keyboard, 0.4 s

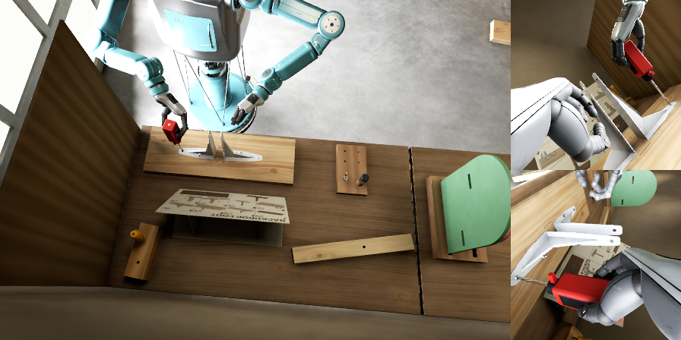R -287 1080 528, -23 72 -65, 93 -2 -35, 36, tips 15 20 124, 21 70 125, 4 71 125. L -70 1147 588, -45 70 -55, 35 71 61, 5, tips 18 -33 106, 18 -62 107, 6 -44 74. Base. Camera 1294, 1 94 33, 100 -1 0

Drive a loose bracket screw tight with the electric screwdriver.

R> f1 x15
